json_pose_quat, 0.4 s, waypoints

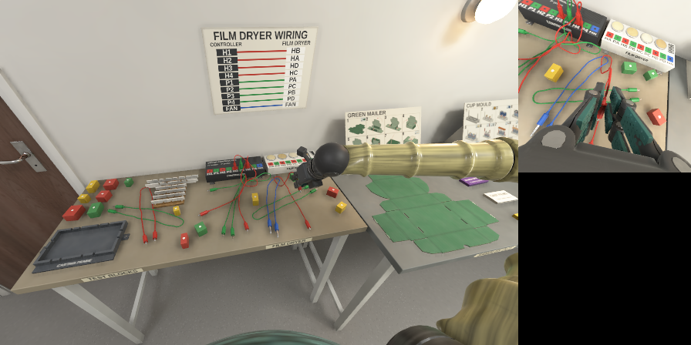R 618 -327 144, 61 -2 -79, -3 -100 0, 13. Base. Head -17 38. Camera 133 -26 610, 75 -23 -61, -29 -96 0
{"arm": {"position": [0.618, -0.327, 0.144], "rotation": [0.004, 0.947, -0.014, 0.320], "gripper": 0.013}, "base": [0.000, 0.000, 0.000], "head": [-0.295, 0.662]}

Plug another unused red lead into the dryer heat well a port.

{"arm": {"position": [0.698, -0.324, 0.141], "rotation": [-0.026, 0.850, 0.043, 0.524], "gripper": 0.000}}
